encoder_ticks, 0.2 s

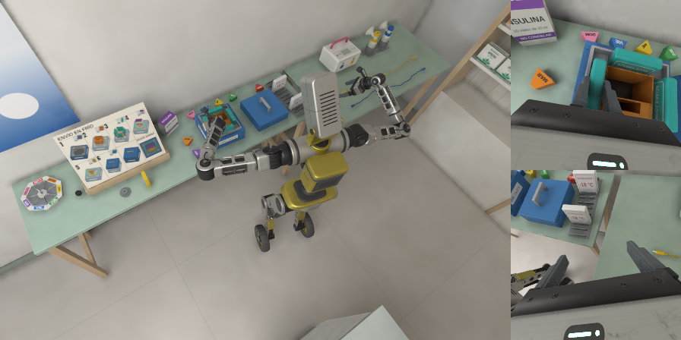R joints -13 75 37 113 -78 78 -22, 411 -371 236, 51 44 -74, 65 -76 0, 107. L joints 57 87 -67 117 -130 52 55, 474 420 118, 66 13 -74, 19 -98 0, 23. Torso joints 436. Base. Camera -578 619 1509, 43 -22 -87, -32 -94 8
1895,2905,2468,3338,1160,2931,1792,107,2694,3043,1284,3382,574,2643,2673,23,436,0,0,2048

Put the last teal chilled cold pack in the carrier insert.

1895,2905,2469,3338,1159,2931,1792,107,2692,3041,1283,3381,571,2642,2675,0,436,0,0,2048
